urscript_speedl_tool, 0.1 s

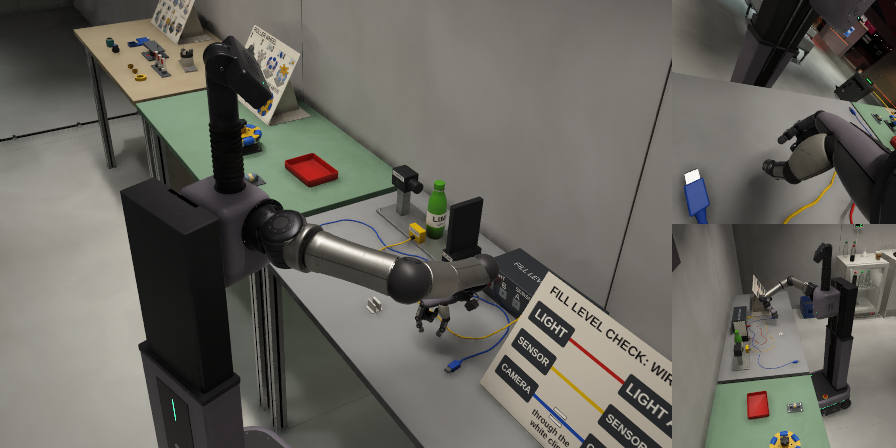R 230 1115 1281, -7 98 -20, -93 1 36, 17, tips 13 19 104, 13 60 105, 6 37 62, -9 33 55. Base. Camera 1176, 0 54 84, 100 -1 0

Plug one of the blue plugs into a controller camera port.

speedl(in_tool([0.027, -0.084, 0.036, -0.20, 0.00, 0.91]), a=5)
rq_move(202)
set_thumb([0.000, 0.000, 0.000])
set_index([0.000, 0.000, 0.000])
set_middle([0.000, 0.000, 0.000])
set_ring([0.000, 0.000, 0.000])
set_base([0.000, 0.000, 0.00])
